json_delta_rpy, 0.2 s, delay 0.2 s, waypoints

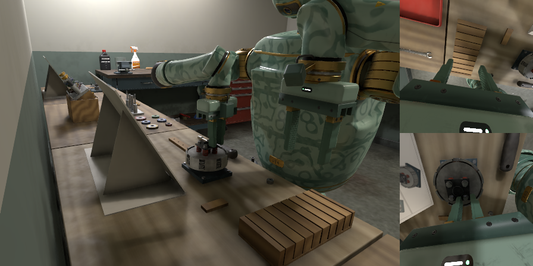R 370 -37 98, 0 2 -100, -98 -19 0, 19. L 384 255 178, 1 0 -100, 0 -100 0, 60. Base. Camera 764 516 342, -50 -81 -31, -86 52 2

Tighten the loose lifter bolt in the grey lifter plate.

{"right": {"position": {"x": 0.7, "y": 0.2, "z": 3.2}, "rotation": {"roll": -0.1, "pitch": -0.1, "yaw": 0.5}, "grip": 0.16}, "left": {"position": {"x": 0.8, "y": -0.9, "z": -0.5}, "rotation": {"roll": -0.1, "pitch": -0.2, "yaw": 0.5}}, "base": {"forward": -0.6, "left": 0.0, "turn_left": 0.0}}
